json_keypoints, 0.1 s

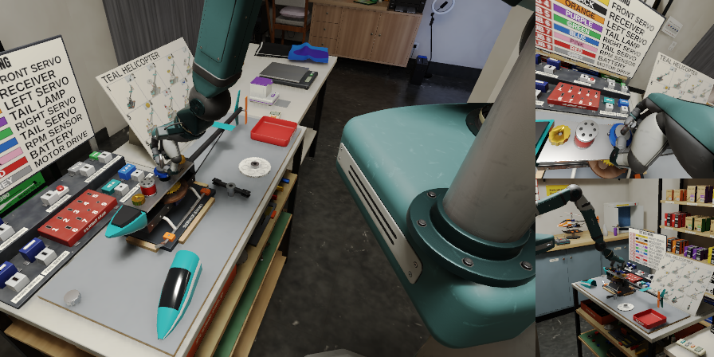R 424 468 150, -13 22 -97, 86 51 0, 12, tips 17 28 106, 17 66 108, 6 44 70. Base. Camera -188 359 604, 76 -17 -63, -18 -98 5
{"arm": {"points": [439.8, 441.7, 266.3, 410.3, 460.2, 150.4, 437.8, 476.5, 150.4], "thumb": [17.2, 27.8, 106.1], "index": [17.3, 65.8, 108.0], "middle": [6.3, 43.7, 69.6]}, "base": [0.0, 0.0, 0.000]}

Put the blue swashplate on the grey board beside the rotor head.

{"arm": {"points": [439.7, 441.5, 313.0, 415.5, 463.5, 197.1, 432.7, 473.7, 197.2], "thumb": [17.2, 31.8, 105.1], "index": [18.3, 59.8, 106.0], "middle": [6.3, 43.7, 66.7]}}
